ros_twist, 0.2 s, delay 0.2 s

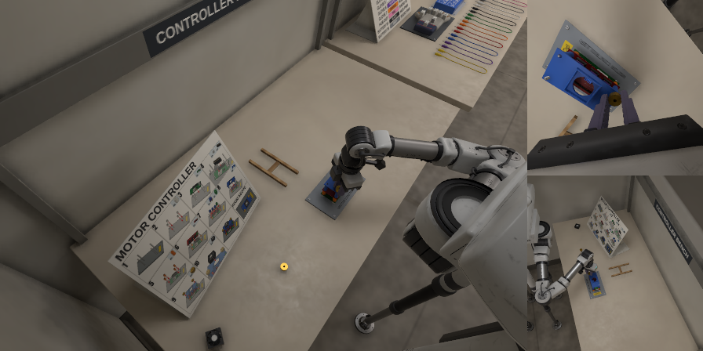R 510 -107 94, 0 0 -100, -89 45 0, 21. Base. Camera 291 412 900, 42 -38 -83, -64 -77 2

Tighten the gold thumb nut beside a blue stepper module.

twist: {linear: {x: 0.000, y: 0.000, z: 0.000}, angular: {x: 0.00, y: 0.00, z: 0.00}}
gripper: {position: 0.036}
cmd_vel: {linear: {x: 0.000, y: 0.000}, angular: {z: 0.00}}
